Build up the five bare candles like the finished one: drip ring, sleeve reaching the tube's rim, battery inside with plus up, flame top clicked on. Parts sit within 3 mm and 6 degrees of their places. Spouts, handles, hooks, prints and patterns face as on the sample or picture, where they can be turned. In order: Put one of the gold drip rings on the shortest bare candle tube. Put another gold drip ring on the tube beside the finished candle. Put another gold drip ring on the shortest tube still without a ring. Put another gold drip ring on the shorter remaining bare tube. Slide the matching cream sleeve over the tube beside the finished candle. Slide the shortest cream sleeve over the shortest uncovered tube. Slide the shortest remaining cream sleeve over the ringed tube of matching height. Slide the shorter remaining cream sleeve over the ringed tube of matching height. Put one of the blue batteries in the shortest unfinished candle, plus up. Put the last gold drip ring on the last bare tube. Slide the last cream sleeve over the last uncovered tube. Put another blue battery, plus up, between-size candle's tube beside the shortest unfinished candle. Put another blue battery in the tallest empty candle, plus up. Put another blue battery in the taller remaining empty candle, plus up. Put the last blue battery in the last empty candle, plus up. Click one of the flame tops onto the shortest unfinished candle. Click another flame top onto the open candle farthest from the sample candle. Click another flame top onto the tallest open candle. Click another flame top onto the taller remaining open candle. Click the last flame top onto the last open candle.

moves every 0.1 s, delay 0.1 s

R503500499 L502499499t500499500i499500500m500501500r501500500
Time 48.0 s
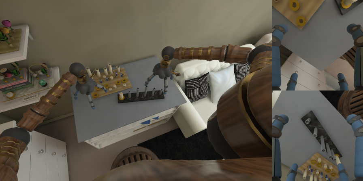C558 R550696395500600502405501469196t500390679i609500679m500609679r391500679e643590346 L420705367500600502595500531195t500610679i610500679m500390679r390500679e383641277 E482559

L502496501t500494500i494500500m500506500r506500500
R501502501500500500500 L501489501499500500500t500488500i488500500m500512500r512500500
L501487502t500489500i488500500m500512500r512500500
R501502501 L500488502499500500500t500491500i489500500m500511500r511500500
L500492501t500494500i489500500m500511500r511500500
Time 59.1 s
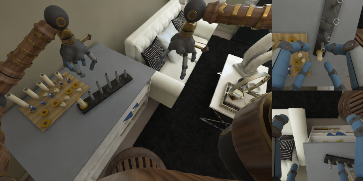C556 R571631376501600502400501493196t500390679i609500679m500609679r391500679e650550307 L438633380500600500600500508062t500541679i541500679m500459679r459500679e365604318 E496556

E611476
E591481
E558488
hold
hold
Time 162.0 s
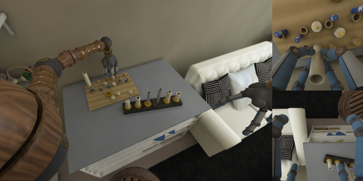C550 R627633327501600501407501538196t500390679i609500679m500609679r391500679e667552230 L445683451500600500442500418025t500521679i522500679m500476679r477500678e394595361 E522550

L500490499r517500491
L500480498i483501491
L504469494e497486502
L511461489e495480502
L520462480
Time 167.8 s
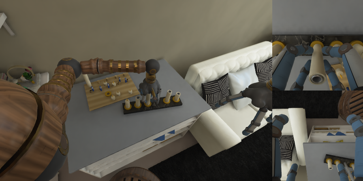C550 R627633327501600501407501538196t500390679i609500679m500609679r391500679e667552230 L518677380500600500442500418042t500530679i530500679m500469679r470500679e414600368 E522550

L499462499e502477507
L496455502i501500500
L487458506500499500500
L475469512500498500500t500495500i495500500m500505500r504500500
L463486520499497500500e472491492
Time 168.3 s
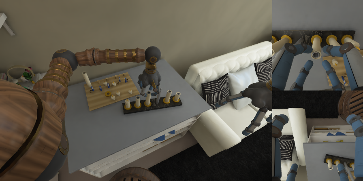C550 R626633327501600501407501538196t500390679i609500679m500609679r391500679e667552231 L516657381500600501443500418046t500533679i533500679m500467679r468500679e411589370 E522550

L456500524499495500500t500495500i495500500m500505500r504500500e468497488
L455508524500494500500t500495500i494500500m500505500r505500500e467503485
L456512524500493500500t500496500m500505500e469506484
L456513523500493500500t500498499i498500499m500502499r502500499e472506484
L456512523500492501500t500495497i492500496m500508496r507500497e475504485
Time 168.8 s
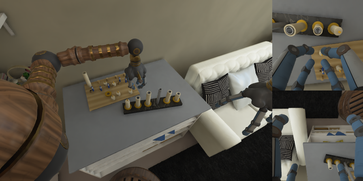C550 R627633327501600501407501538196t500390679i609500679m500609679r391500679e667552230 L491658395501600499452500412030t500525679i525500679m500475679r474500679e390589360 E522550

L456512524501492501500t500499500i499500500m500501500r502500500e479504486
L457513523501492500500t500500501e479505485
L457512523500492500500e482505486
L457512523500493500500e484504487
L457513523501493500500e486504488
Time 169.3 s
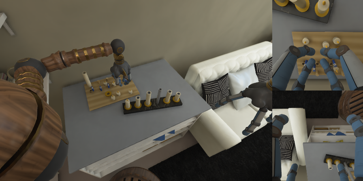C550 R627633327501600501407501538196t500390679i609500679m500609679r391500679e667552230 L467665409500600499466499406027t500524679i523500679m500477679r476500679e378591351 E522550

L457513523501493501500e489505490
L458514522501494501500e491505491
L461515521501496500500e494505493
L467515518501497500500e496504495
L475515513
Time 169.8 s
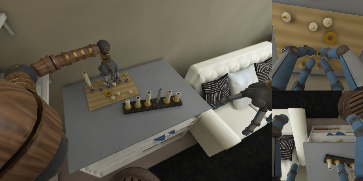C550 R627633327501600501407501538196t500390679i609500679m500609679r391500679e667552231 L446673421501600500476500403027t500524679i523500679m500477679r476500679e373594346 E522550

L485513507
L494509502
hold
L500500499
hold
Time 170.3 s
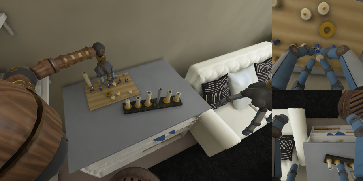C550 R627633327501600501407501538196t500390679i609500679m500609679r391500679e667552230 L438679425500600500477500403027t500524679i523500679m500477679r476500679e372596345 E522550

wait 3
L501498499
hold
hold
L500499498
hold
hold
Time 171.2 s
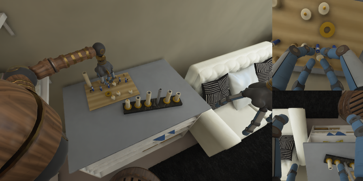C550 R627633327501600501407501538196t500390679i609500679m500609679r391500679e667552231 L439679425500600500477500403027t500524679i523500679m500477679r476500679e372596345 E522550

L500505499
L501512499
L501516499
L500516499t500498500i498500500m500502500r501500500
L499513499t500495500i495500500m500505500r504500500
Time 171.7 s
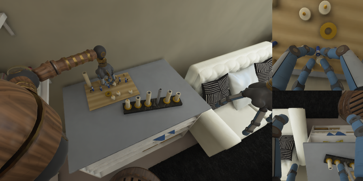C550 R627633327501600501407501538196t500390679i609500679m500609679r391500679e667552231 L439685425500600500477500403027t500524679i523500679m500477679r476500679e373599344 E522550

L499509499t500495500
L500504499t500495500i495500500m500505500r505500500
Lt500495500i494500500m500505500r505500500
Lt500495500m500505500r505500500
Lt500495500i494500500m500506500r505500500
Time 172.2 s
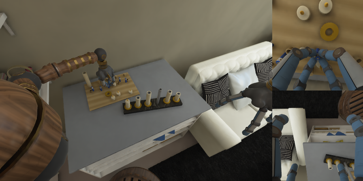C550 R627633327501600501407501538196t500390679i609500679m500609679r391500679e667552231 L439688425500600500477500403012t500516679i516500679m500484679r483500679e374601344 E522550

Lt500499500i494500500m500501500r505500500
Lt500497499i496500498m500504498r502500499
Lt500493496i490500494m500510494r509500495
Lt500488493i484500489m501517490r515500490
Lt500487492i481500488m501520488r518500489
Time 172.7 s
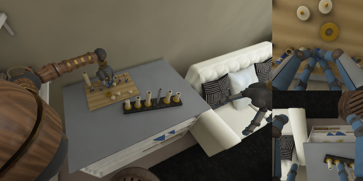C550 R627633327501600501407501538196t500390679i609500679m500609679r391500679e667552231 L439688425500600500477500403009t500514679i513500679m499485679r485500679e374601344 E522550

L500492499m501519489e502493505
L501482498
L509472496
L521467494i482501489
L533469491499501500500e513487516
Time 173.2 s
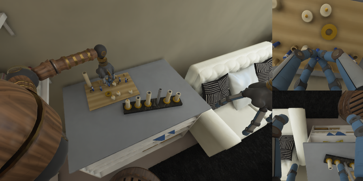C550 R627633327501600501407501538196t500390679i609500679m500609679r391500679e668552231 L442680424500600501477501403008t500513679i513500679m499486679r485500678e373598345 E522550

L543475488499502501500e518488519
L549481487500503500500e523492521
L550485486500504500500
L550487486500505500500
L550488486500505500500
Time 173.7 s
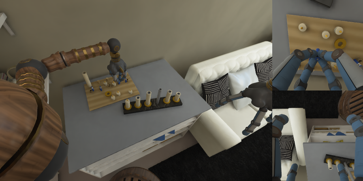C550 R627633327501600501407501538196t500390679i609500679m500609679r391500679e667552231 L467668418499600500472500404008t500513679i513500679m499486679r485500678e381592354 E522550

L550489486500505500500e532497520
L551489486500505499500e534495520
L550488486500505499500e535495519
L549488486500505499500e537496518
L550488486500506500500e540496517
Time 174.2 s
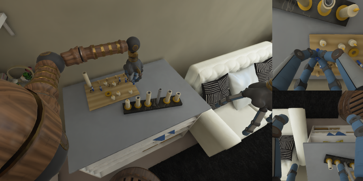C550 R627633327501600501407501538196t500390679i609500679m500609679r391500679e667552230 L498661410500600500462500408008t500513679i513500679m499486679r485500678e402589366 E522550

L550488486500506500500e542496516
L549488486500505499500e542496514
L549489487500505499500e542495512
L549489486500506499500e545494511
L549488486500505499500e547495509
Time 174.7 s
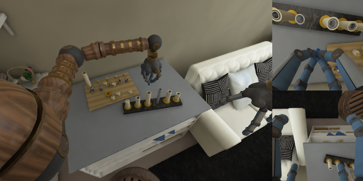C550 R626633327501600501407501538196t500390679i609500679m500609679r391500679e667552230 L523656403500600500453500412008t500513679i513500679m499486679r485500678e421587373 E522550

L549488486500505499500e548494507
L549488486500505500500e550492505
L549489486500504500500e549494502
L549490486500504499500e548496499
L549495487501503499500e550496497
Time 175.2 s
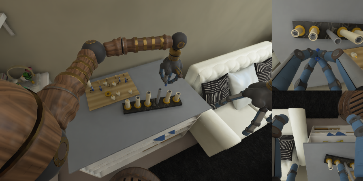C550 R626633327501600501407501538196t500390679i609500679m500609679r391500679e667552230 L554650395499600499444499417008t500513679i513500679m499486679r485500678e452582376 E522550

L548502487501502499500e549501494
L538513489e541506493
L526522492501501499500
L513523495
L503517498
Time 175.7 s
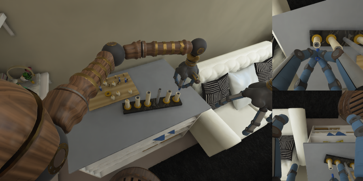C550 R626633327501600501407501538196t500390679i609500679m500609679r391500679e666551231 L573656390499600500442499418008t500513679i513500679m499486679r485500678e469583373 E522550

L498509500
hold
hold
hold
hold
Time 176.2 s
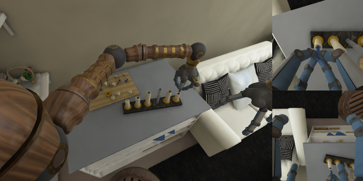C550 R626633327501600501407501538196t500390679i609500679m500609679r391500679e666551230 L574660390500600500442500418008t500513679i513500679m499486679r485500678e470586372 E522550

hold
L497499500
hold
hold
hold
L498505499
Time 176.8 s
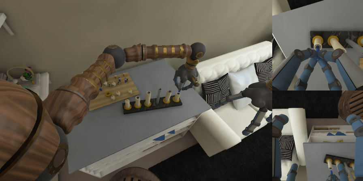C550 R626633327501600501407501538196t500390679i609500679m500609679r391500679e667551230 L573660390500600500442500418008t500513679i513500679m499486679r485500678e470586372 E522550

L498510499
L499511500
L499508500
L498506499
L498505499
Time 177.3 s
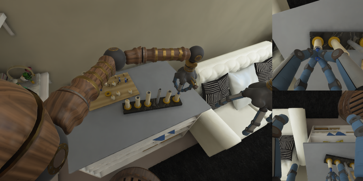C550 R626633327501600501407501538196t500390679i609500679m500609679r391500679e666551230 L573665390500600500442500418008t500513679i513500679m499486679r485500678e470589372 E522550

L499503499
hold
hold
hold
L498506499e504501499
L497513499t500491495i486502491m501514492r513499492
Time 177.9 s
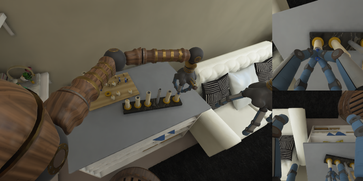C550 R626633327501600501407501538196t500390679i609500679m500609679r391500679e666551231 L573667390500600500442500418008t500513679i513500679m499486679r485500678e470590372 E522550

L498514499t500497499i495501498m500505498r504500498
L498511499t500501500i501500500m500499500r499500500
L498505499500500500500t500501500i501500500r499500500
Lt500502499i502500499m500498499r498500499
Lt500502499i502500499m500498499r498500499
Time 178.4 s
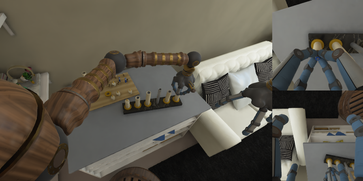C550 R626633327501600501407501538196t500390679i609500679m500609679r391500679e666551230 L573672390500600500442500418012t500515679i515500680m499484679r483500679e470593371 E522550

L499498500
L499489500t500506500i508500500m500493500r493500500
L498477499t500503500i504500500m500497500r496500500
L496464499t500508501i509500501m500492501r492500501e499481504
L493454500t500511500i511500500m501489500r488500501e496477505
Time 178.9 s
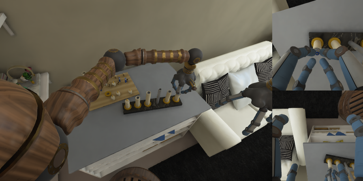C550 R626633327501600501407501538196t500390679i609500679m500609679r391500679e666551230 L572663390500600500442500418023t500521679i521500679m499478679r477500678e469588372 E522550

L488449501t500516500i516500500m501484500r484500501e494475506
L483451501t500516500i516500500m500484500r484500500e489476506
L472458503499502500500r490500500e477482506
L461469504499504500500e468487506
L453486506499505501500i503500500m500497500
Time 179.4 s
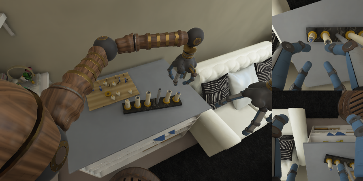C550 R626633327501600501407500538196t500390679i609500679m500609679r391500679e666552231 L560640391501600501440501420061t500541679i540500679m500460679r460500679e456576376 E522550

L448502506499507501500
L448512506500508500500e455509500
L449515506500508500500e454510497
L449515505499508501500e458510495
L449516505499509501500e458509493
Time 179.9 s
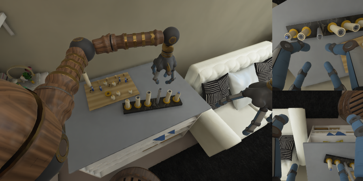C550 R626633327501600501407501538196t500390679i609500679m500609679r391500679e667552230 L535644395501600501430501429063t500541679i541500679m500459679r459500679e435580376 E522550

L449517506500509501500e459510491
L449515506500509500500e459508489
L450515506499510500500e459507487
L449516506499510501500e460508485
L450516506500510501500e463508484
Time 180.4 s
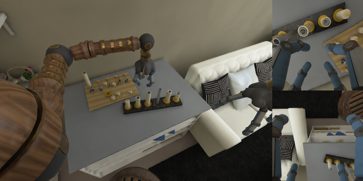C550 R627633327501600501407501538196t500390679i609500679m500609679r391500679e667552230 L505654399500600500417500445063t500541679i541500679m500459679r459500679e404585368 E522550

L450516506500509500500e463507482
L450515505500509500500e464505481
L450515505500509501500e466505480
L450515506500509501500e469504480
L450516506500508500500e470502479
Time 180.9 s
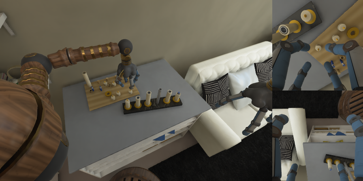C550 R627633327501600501407501538196t500390679i609500679m500609679r391500679e667552230 L480662402500600500409500459063t500541679i541500679m500459679r459500679e387588359 E522550

L450516505500507500500
L450515505500507501500
L451516505500506501500
L453518505500505500500e479504479
L459519505501503500500e484503483
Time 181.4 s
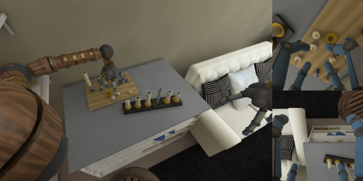C550 R627633327501600501407501538196t500390679i609500679m500609679r391500679e667552231 L450673406501600499404500473063t500541679i541500679m500459679r459500679e367591342 E522550

L467518504
L479515501500500501500
L490511500
L497505500
L500501499
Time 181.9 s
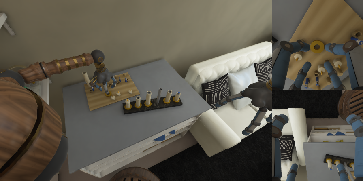C550 R627633327501600501407501538196t500390679i609500679m500609679r391500679e668552231 L439681408500600500403500474063t500541679i541500679m500459679r459500679e364593337 E522550

hold
hold
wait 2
L501499499
L502498499
hold
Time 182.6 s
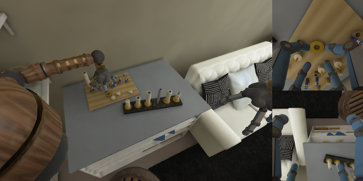C550 R627633327501600501407501538196t500390679i609500679m500609679r391500679e668552231 L439681407500600500403500474063t500541679i541500679m500459679r459500679e364593337 E522550

L500499499
hold
hold
L500510499
L500521499
L500527499
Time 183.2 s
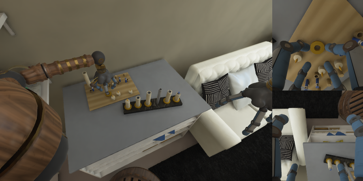C550 R627633327501600501407501538196t500390679i609500679m500609679r391500679e667552231 L440684408500600500403500474063t500541679i541500679m500459679r459500679e364594338 E522550

L500527499t500497500i497500500m500502500r502500500e506513501
L500521498t500494500i495500500m500505500r505500500e505509501
L499512499
L500505499t500494500i495500500m500505500r505500500
L500501499t500494500i495500500m500505500r505500500
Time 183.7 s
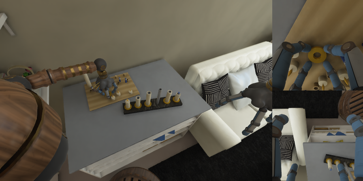C550 R627633327501600501407501538196t500390679i609500679m500609679r391500679e667552231 L440696407500600500403500474054t500536679i537500679m500463679r463500679e366601337 E522550

Lt500494500i495500500m500505500r505500500
L500499499t500499500i499500500m500501500r505500500
Lt500495498i495500498m500506498r505500498
L500499499t500487494i483500492m500517492r516500492
Lt500480490i472500486m500528486r526500486
L500498499t500480489i472500485m500529485r526500486
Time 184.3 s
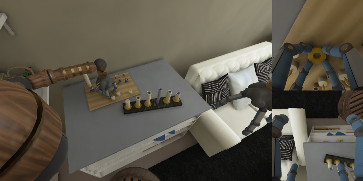C550 R627633327501600501407501538196t500390679i609500679m500609679r391500679e667552231 L440696408500600500403500474041t500529678i530500677m500468678r471500677e366601337 E522550

Lt500488493i479500489m500521489r521500489
Lt500487493i478500489m500521489
Li477500488m500522488r523499488
Lt500486492i475500487m500523487r524499487
Lt500485491i474500486m500525486r525499486
hold
L500500499t500486493i476499488m500523488r523499488
L500499499t500489494i480499490m500519490r520499490
L500498499t500490495i482499491m500517491r517499491
L500497499t500491495i484499492m500515492r516499492
Lt500492496i485499493m500514493r514499493
L500496499t500493496i486500493
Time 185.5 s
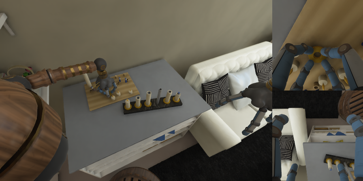C550 R627633327501600501407501538196t500390679i609500679m500609679r391500679e667552231 L440695407500600500403500474034t500525677i529500677m500471677r472501677e366601337 E522550

L500495499m500513494r513500494
L500495499t500494497i487499494m500512494
L500496499r512499494
L500497499
Li488499494m500511495
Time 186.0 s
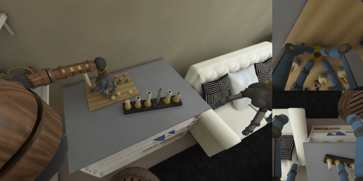C550 R627633327501600501407501538196t500390679i609500679m500609679r391500679e667552231 L440693408500600500403500474035t500525677i529501677m500471677r472501677e366600337 E522550

hold
Lr511499495
L500497499
L501489498
L505480497
L515471495500499500500e504487510
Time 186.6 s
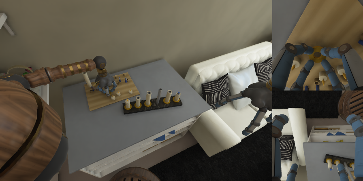C550 R627633327501600501407501538196t500390679i609500679m500609679r391500679e668552231 L441688407500600500403500474035t500525677i529501677m500471677r472501677e365598337 E522550

L527466493500497500500e509487515
L537468491500495500500e515490519
L542472489500493500500e520493522
L544476488500492500500e523495523
L545478488500491500500e525497523
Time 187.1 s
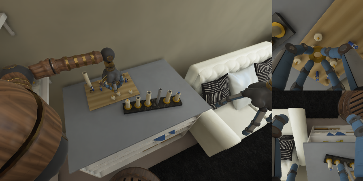C550 R627633327501600501407501538196t500390679i609500679m500609679r391500679e667552231 L458673403499600500406500465035t500525677i529501677m500471677r472501677e370592345 E522550

L545479488500489499500e528498523
L545479488499488499500e530498523
L545479488499488499500e532498523
L545480488500488500500e535498523
L545479488500488500500e536497522
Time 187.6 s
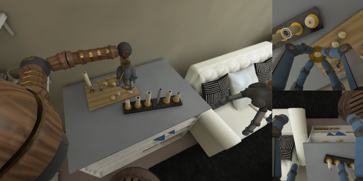C550 R627633327501600501407501538196t500390679i609500679m500609679r391500679e667552231 L486660396500600500418500443035t500525677i529501677m500471677r472501677e389590359 E522550

L545479488500488500500e537495521
L545479488500488500500e539495520
L545479488500488499500e539494518
L544480488500489499500e542492517
L545480488500490499500
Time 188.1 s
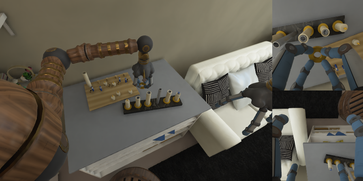C550 R627633327501600501407501538196t500390679i609500679m500609679r391500679e667552231 L509650390500600500431500427034t500525677i529501677m500471677r472501677e405587368 E522550

L546482488500491499500
L544486488500493500500
L539495489500495500500e539497508
L531504492e532499505
L517510495
